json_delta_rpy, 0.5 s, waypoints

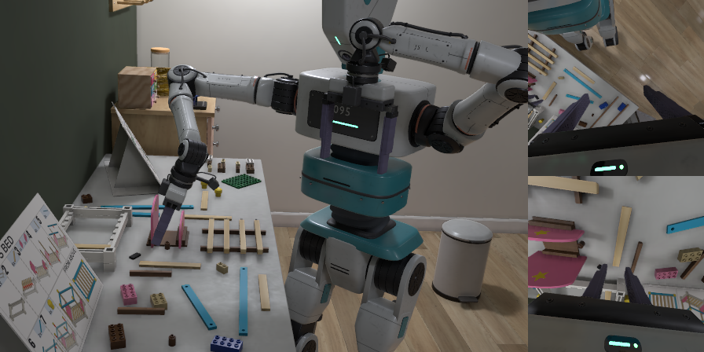R 424 -367 89, 23 -26 -94, 76 66 0, 42. L 340 152 417, 0 0 -100, 0 100 0, 128. Base. Camera 1367 714 772, -75 -58 -33, -63 78 6

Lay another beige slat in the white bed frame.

{"right": {"position": {"x": -28.4, "y": 36.1, "z": -33.2}, "rotation": {"roll": -0.1, "pitch": 0.2, "yaw": -0.3}}, "left": {"position": {"x": 0.1, "y": -0.3, "z": 0.7}}, "base": {"forward": -0.1, "left": 0.0, "turn_left": 0.0}}
